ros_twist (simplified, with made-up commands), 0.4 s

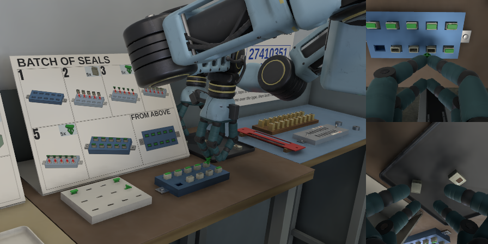R 525 -281 42, -11 21 -97, -82 -57 -3, 37, tips 19 -26 111, 19 27 111, -19 17 131, -19 -17 131. L 350 -69 79, 0 1 -100, -29 -96 0, 0, tips 18 7 131, 19 -7 131, -19 -6 130, -19 6 130. Base. Camera 2 727 394, 46 -84 -27, -86 -50 8

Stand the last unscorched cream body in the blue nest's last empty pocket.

right_twist: {linear: {x: 0.026, y: -0.005, z: -0.004}, angular: {x: -0.01, y: 0.04, z: -0.20}}
right_gripper: {position: 0.036}
right_thumb: {thumb_x: 0.000, thumb_y: 0.000, thumb_z: 0.000}
right_index: {index_x: 0.000, index_y: 0.000, index_z: 0.000}
right_middle: {middle_x: 0.000, middle_y: 0.000, middle_z: 0.000}
right_ring: {ring_x: 0.000, ring_y: 0.000, ring_z: 0.000}
left_twist: {linear: {x: -0.005, y: -0.009, z: -0.005}, angular: {x: 0.00, y: -0.02, z: 0.00}}
left_gripper: {position: 0.000}
left_thumb: {thumb_x: 0.000, thumb_y: 0.000, thumb_z: 0.000}
left_index: {index_x: 0.000, index_y: 0.000, index_z: 0.000}
left_middle: {middle_x: 0.000, middle_y: 0.000, middle_z: 0.000}
left_ring: {ring_x: 0.000, ring_y: 0.000, ring_z: 0.000}
cmd_vel: {linear: {x: 0.000, y: 0.000}, angular: {z: 0.000}}
